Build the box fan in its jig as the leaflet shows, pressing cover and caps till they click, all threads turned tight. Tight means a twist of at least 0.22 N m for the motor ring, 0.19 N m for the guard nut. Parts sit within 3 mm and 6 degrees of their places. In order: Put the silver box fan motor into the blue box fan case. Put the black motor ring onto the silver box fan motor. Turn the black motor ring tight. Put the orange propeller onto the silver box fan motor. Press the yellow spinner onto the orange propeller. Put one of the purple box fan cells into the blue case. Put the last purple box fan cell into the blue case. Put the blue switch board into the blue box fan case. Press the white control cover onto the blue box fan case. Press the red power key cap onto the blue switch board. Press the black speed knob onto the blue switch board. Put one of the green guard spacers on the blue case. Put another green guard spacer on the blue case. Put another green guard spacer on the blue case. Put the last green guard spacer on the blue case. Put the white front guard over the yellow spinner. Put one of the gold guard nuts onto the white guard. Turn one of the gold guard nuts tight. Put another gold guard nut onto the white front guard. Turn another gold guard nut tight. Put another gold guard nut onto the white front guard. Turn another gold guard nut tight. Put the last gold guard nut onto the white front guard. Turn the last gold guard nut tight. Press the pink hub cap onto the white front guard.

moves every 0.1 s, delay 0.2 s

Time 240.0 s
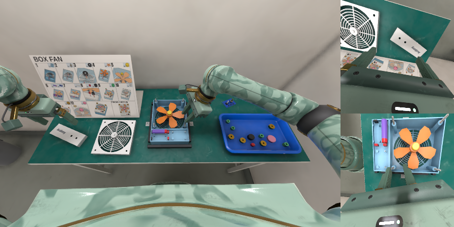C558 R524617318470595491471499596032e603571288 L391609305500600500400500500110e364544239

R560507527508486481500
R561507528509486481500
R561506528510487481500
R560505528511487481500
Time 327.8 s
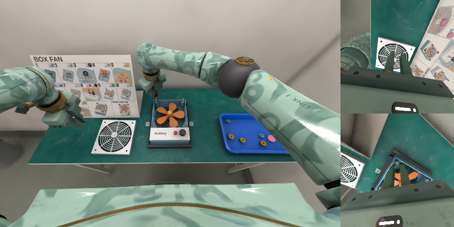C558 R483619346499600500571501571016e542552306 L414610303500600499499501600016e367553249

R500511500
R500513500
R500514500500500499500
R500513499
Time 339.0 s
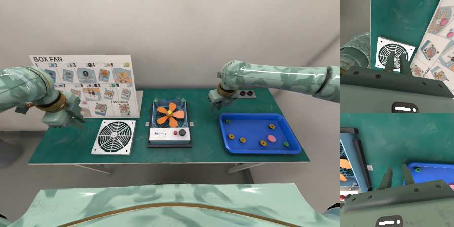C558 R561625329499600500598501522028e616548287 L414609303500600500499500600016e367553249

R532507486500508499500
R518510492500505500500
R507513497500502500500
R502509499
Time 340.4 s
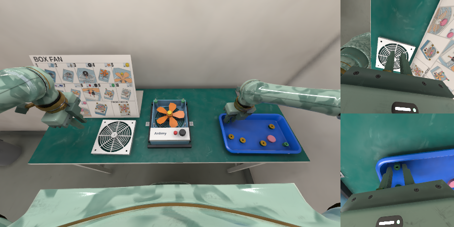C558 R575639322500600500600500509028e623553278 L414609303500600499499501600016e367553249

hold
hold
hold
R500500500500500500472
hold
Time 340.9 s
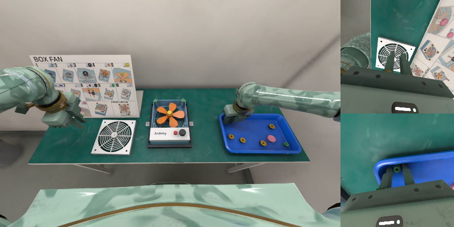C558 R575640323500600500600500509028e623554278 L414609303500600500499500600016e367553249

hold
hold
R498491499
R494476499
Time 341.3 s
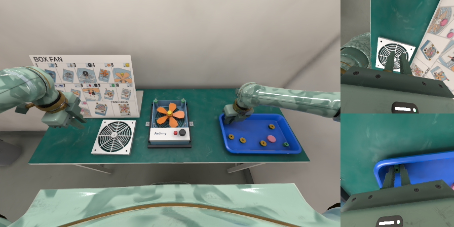C558 R575640323500600500600500509016e623554278 L414609303500600500499500600016e367553249

R482466498
R465463495e490484517
R451468493
R443477493499500500500
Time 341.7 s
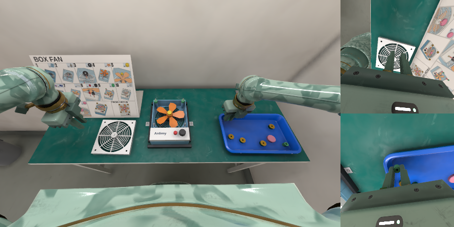C558 R567627322500600501600500509016e621548281 L414609303500600500499500600016e367553249

R440484492
R438488492
R438491492
R437492491
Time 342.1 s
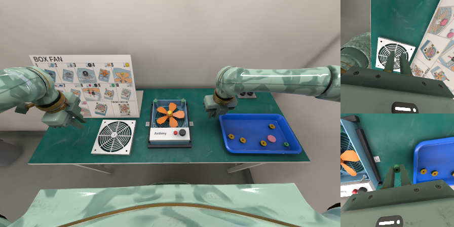C558 R541619318500600500600500509016e607546295 L414609303500600499499501600016e367553249

R437492491
R438492492
R439493492
R438493491
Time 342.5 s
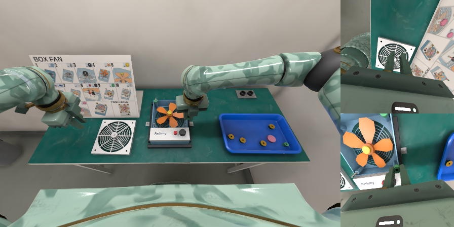C558 R514616315501600500600499509016e584544306 L414609303500600499499501600016e367553249

R441493492
R447496494
R460502495
R478509497
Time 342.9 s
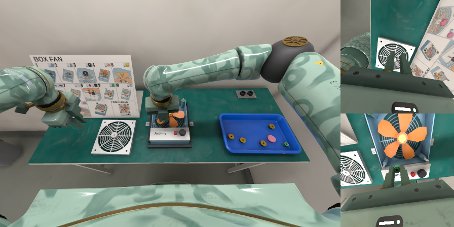C558 R489614311501600499600499509016e559543310 L414609303500600499499501600016e367553249

R492511499
hold
hold
hold
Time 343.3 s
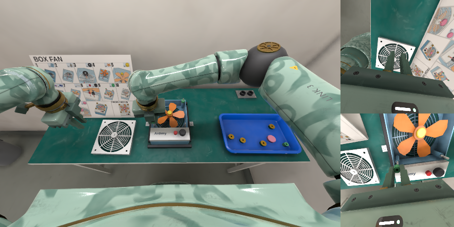C558 R483617310500600500600500509016e553546309 L414609303500600499499501600016e367553249

hold
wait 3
R501502500
R501504500
R501507500
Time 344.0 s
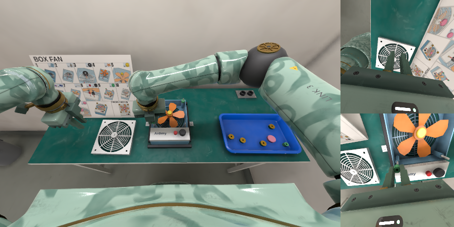C558 R483618310500600500600500509016e553546309 L414609303500600500499500600016e367553249

R500510499
R500513499
R500514500
R500514500
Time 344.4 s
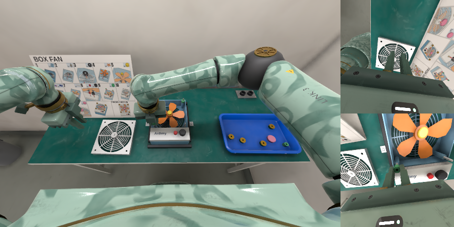C558 R483622310500600499600500509016e553549308 L414609303500600500499500600016e367553249

R500513499
R500508499
hold
hold
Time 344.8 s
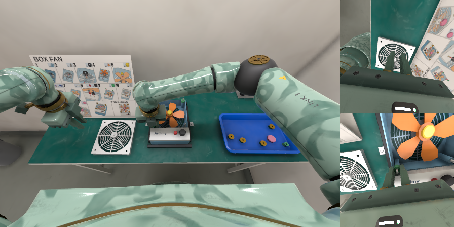C558 R483627310500600500600500509016e552552308 L414609303500600500499500600016e367553249

R501501500500500500510
hold
R500500500
hold
R500490499
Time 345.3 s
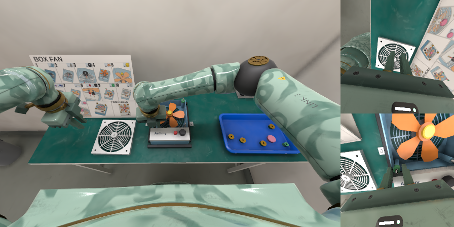C558 R483628310500600500600500509026e553553308 L414609303500600499499501600016e367553249

R502475499
R507463499500499500500
R515459498499497500500e517475505
R528469497499494499500e529482503
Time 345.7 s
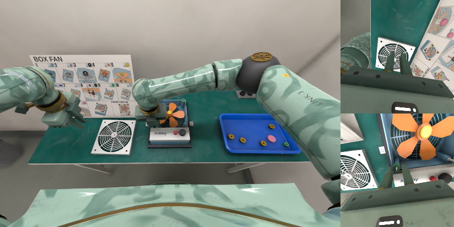C558 R484620310500600500600500509026e555546309 L414609303500600499499501600016e367553249

R542489495500491499500
R554502494500490500500
R562507493499488500500
R564508492499487499500
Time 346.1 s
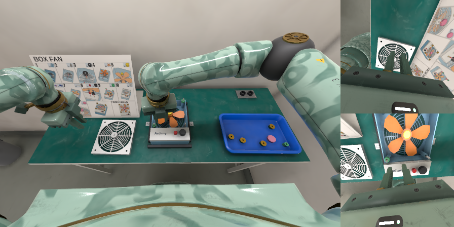C558 R498611309500600500598500519026e572542309 L414609303500600500499500600016e367553249

R565509492500487499500
R565509492500487499500
R564508492499487499500e560509465
R564508492499488500500e558508458
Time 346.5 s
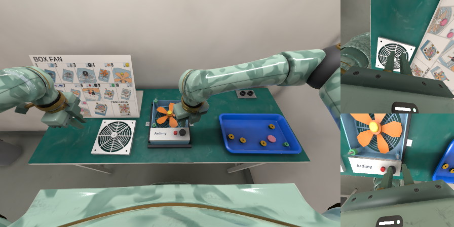C558 R525614306500600500593500537026e599544300 L414609303500600500499500600016e367553249

R565509492500488500500
R565509492500487499500
R565508492500487499500
R565508492500487499500
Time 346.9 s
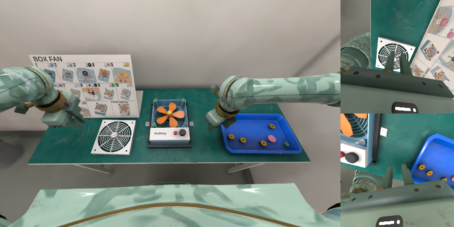C558 R553617303499600500584501554026e623546279 L414609303500600499499501600016e367553249

R564508492500487499500
R564508493500488499500
R564508493500488499500
R564508492500487500500
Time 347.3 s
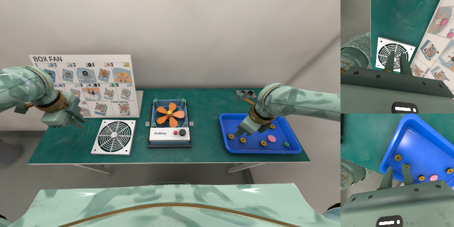C558 R581621300500600500572500570026e636543255 L414609303500600500499500600016e367553249

R564508492500487500500
R563508493500487499500
R563507493500487499500
R556506493500488499500
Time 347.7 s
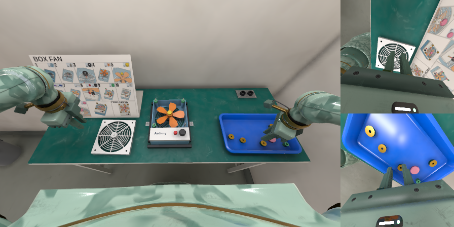C558 R609625296499600500558501582026e640539237 L414609303500600500499500600016e367553249

R548506494500490500500
R533508496500493500500
R516512498
R505511499500498499500
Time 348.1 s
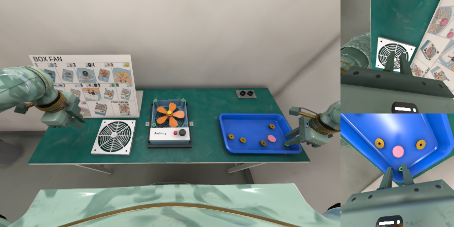C558 R632628294499600499544501590026e640537232 L414609303500600500499500600016e367553249

hold
hold
hold
hold
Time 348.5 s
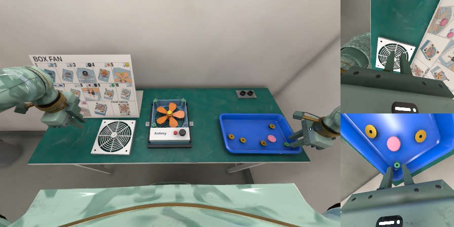C558 R634631293500600499542501591026e640537233 L414609303500600500499500600016e367553249

hold
R499510501501500500500
R499519502
R500520501
R499516500
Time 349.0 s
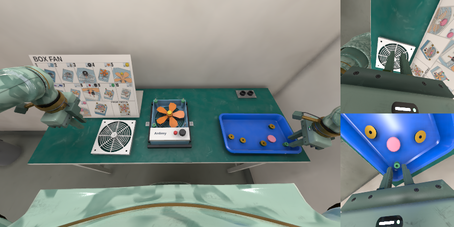C558 R634634294500600500542500591026e640539235 L414609303500600500499500600016e367553249

R500508499
hold
hold
hold
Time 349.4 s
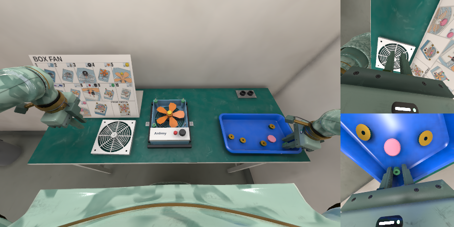C558 R634640294500600500542500591026e640540237 L414609303500600500499500600016e367553249

hold
R500500500500500500474
hold
hold
hold
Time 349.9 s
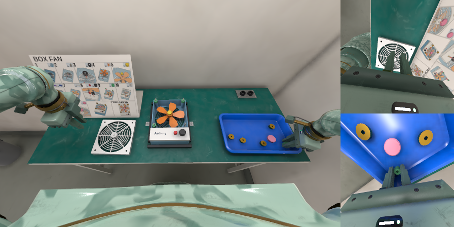C558 R634640294500600500542500591017e640540237 L414609303500600500499500600016e367553249

R495494500500501500500
R487483502500503500500
R473478504500506500500
R456481507500510500500
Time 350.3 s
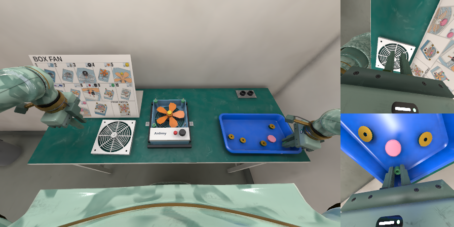C558 R631636294500600500544500590017e640539236 L414609303500600499499501600016e367553249

R444485509500512500500
R441489509500512500500
R440490509500513501500e496507530
R441490510500513501500
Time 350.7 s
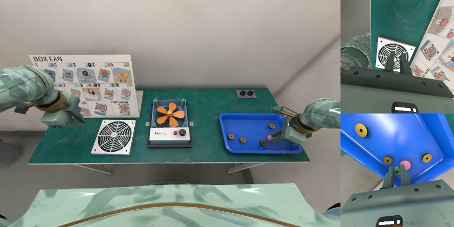C558 R609629298501600500558499582017e639541241 L414609303500600499499501600016e367553249

R441489510499513500500
R440491508499514501500
R440490509500514501500
R441490509500513500500
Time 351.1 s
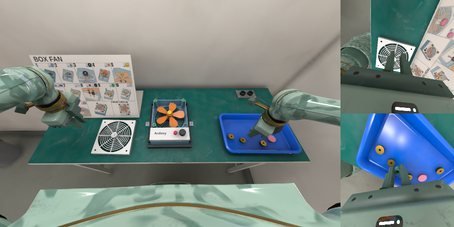C558 R583625302501600500573500569017e635544259 L414609303500600499499501600016e367553249

R441490509500513500500
R440490510500513501500e464501551
R440490509500513501500
R441490509500513500500
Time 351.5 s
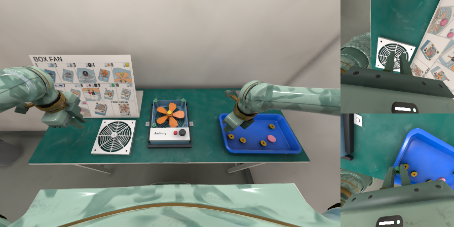C558 R557621306501600500584500554017e622547281 L414609303500600499499501600016e367553249

R441490509500513501500
R441490509500513501500
R448491508501512501500
R458493507501509501500
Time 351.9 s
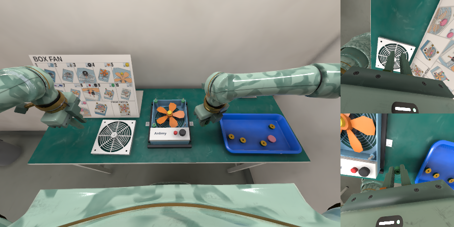C558 R531617310501600499593500536017e600545299 L414609303500600499499501600016e367553249

R472498504500506501500
R486505502
R495507500500501500500
R499504500
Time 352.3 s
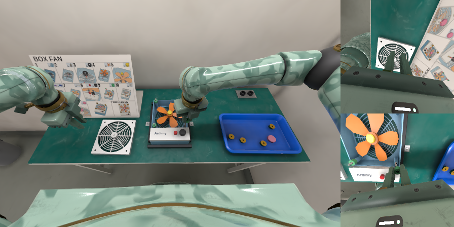C558 R518616312500600499596500527017e588545305 L414609303500600500499500600016e367553249

hold
hold
hold
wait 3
R500501499
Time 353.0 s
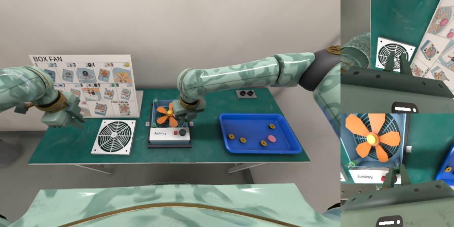C558 R518617312500600499596500526017e587545305 L414609303500600499499501600016e367553249

R501503499
R501506499
R500508499
R500511499
R500513500
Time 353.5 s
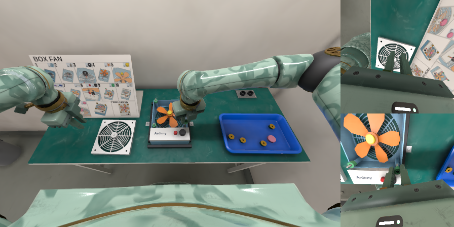C558 R518620312500600499596500526017e587547305 L414609303500600500499500600016e367553249

R500514500
R500514500
R500509499
hold
